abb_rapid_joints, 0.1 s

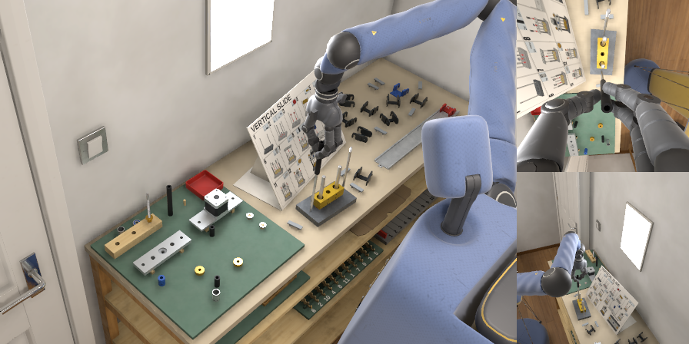R joints 140 48 -123 130 -75 31 -9, 563 -265 1131, -4 1 -100, -100 9 4, 1, tips 0 -14 176, 15 9 178, -15 10 178. Torso joints 664. Base. Camera -219 916 2334, 47 -56 -68, -73 -69 6
MoveAbsJ [140.1,47.5,-123.4,129.6,-74.6,30.5,-8.8], vmax, fine, tool0;
g_MoveTo 0.6;
Set_thumb [0.0,-13.6,176.3];
Set_index [15.2,8.8,177.6];
Set_middle [-15.2,10.2,178.1];
Set_torso [663.6];
Set_base [0.0,0.0,0.0];

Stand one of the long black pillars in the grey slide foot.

MoveAbsJ [138.3,47.6,-124.9,130.6,-72.6,27.5,-7.9], vmax, fine, tool0;
g_MoveTo 0.0;
Set_thumb [0.0,-8.9,174.6];
Set_index [15.2,5.5,176.2];
Set_middle [-15.2,5.4,176.4];
Set_torso [664.4];
